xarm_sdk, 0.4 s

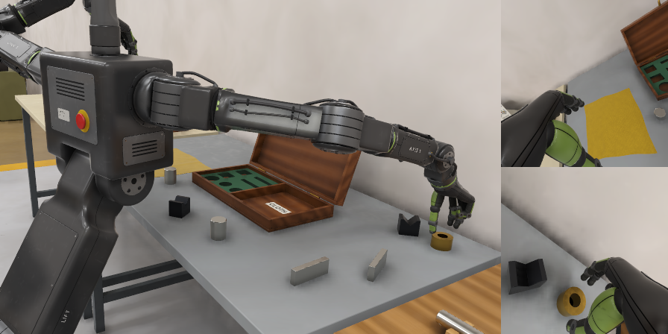R 577 -595 60, -1 0 -100, 97 -25 -1, 66, tips 15 7 124, 23 88 126, 6 87 125, -10 40 66, -21 39 59. L 310 396 405, 0 0 -100, -100 0 0, 96, tips 15 12 123, 21 -106 124, 4 -106 125, -13 -107 122, -28 -104 102. Base. Camera -559 -951 522, 72 63 -29, 67 -74 4
right.set_servo_cartesian([577.3, -594.5, 59.7, -179.7, 0.0, 75.5])
right.set_gripper_position(581)
right.move_thumb(15.1, 6.6, 124.5)
right.move_index(23.5, 87.5, 125.6)
right.move_middle(6.0, 86.9, 125.4)
right.move_ring(-9.9, 40.3, 66.1)
right.move_little(-20.9, 39.0, 59.3)
left.set_servo_cartesian([310.5, 396.4, 405.0, 179.9, 0.0, -90.0])
left.set_gripper_position(850)
left.move_thumb(15.0, 12.0, 123.1)
left.move_index(21.1, -105.7, 124.2)
left.move_middle(4.0, -106.2, 125.3)
left.move_ring(-12.6, -106.9, 121.5)
left.move_little(-28.1, -104.4, 102.2)
base.move(0.0, 0.0, 0.0)

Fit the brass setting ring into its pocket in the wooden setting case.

right.set_servo_cartesian([580.3, -588.3, 34.7, -179.7, 0.0, 75.5])
right.set_gripper_position(450)
right.move_thumb(15.2, 14.4, 124.5)
right.move_index(23.5, 80.3, 125.6)
right.move_middle(6.0, 77.9, 125.4)
right.move_ring(-9.9, 40.3, 66.8)
right.move_little(-20.6, 39.0, 59.3)
left.set_servo_cartesian([310.6, 396.5, 404.9, 179.9, -0.1, -90.0])
